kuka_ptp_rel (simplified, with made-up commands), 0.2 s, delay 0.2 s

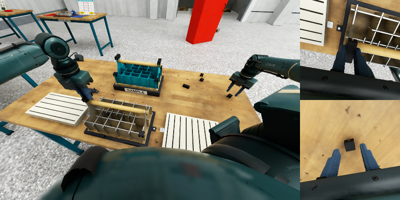R joints 100 87 -125 53 -74 70 -135, 298 -726 46, 0 0 -100, -99 -14 0, 42. L joints 91 22 -85 83 90 -94 21, 511 75 180, 1 -1 -100, -63 -78 0, 17. Torso joints 441. Base. Head -26 48. Camera 100 -35 507, 60 -30 -74, -44 -90 0

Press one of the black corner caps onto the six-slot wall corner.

R: PTP_REL {A1 -0.07, A2 -0.17, A3 -0.05, A4 -0.15, A5 0.12, A6 0.01, A7 -0.01}
L: PTP_REL {A1 -0.53, A2 -0.05, A3 -0.21, A4 -0.17, A5 -0.40, A6 0.44, A7 -0.15}
L: GRIP(0.0)
